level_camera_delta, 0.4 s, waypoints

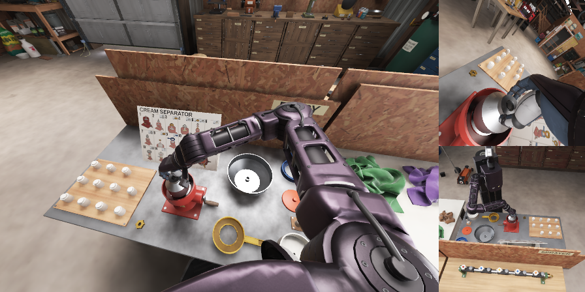R -162 469 247, 0 100 2, -98 0 21, 36, tips 13 14 104, 20 62 105, 5 63 105, -8 36 47, -19 35 43. Base. Head -18 50. Camera 679, 0 77 64, 100 0 0

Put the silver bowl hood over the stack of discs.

R501513500500500500485t501515497i499493499m500492498r500500500l500500500
